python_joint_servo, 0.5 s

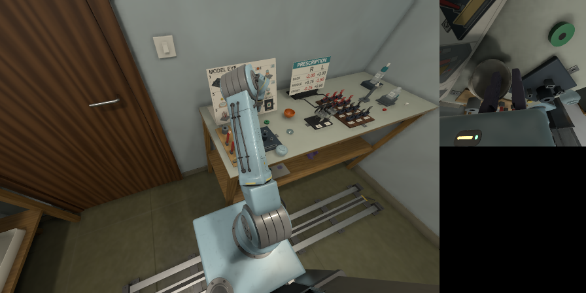R joints 3 50 -41 83 -129 -78 7, 565 -258 43, -14 2 -99, -55 -83 6, 20. Torso joints 460. Base. Camera 12 158 602, 59 -22 -78, -35 -94 0
arm.servo_j([0.056, 0.879, -0.708, 1.442, -2.249, -1.362, 0.128])
arm.gripper.move(0.020)
torso.move(0.460)
base.move(0.000, 0.000, 0.000)

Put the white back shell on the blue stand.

arm.servo_j([0.044, 0.875, -0.710, 1.458, -2.251, -1.348, 0.128])
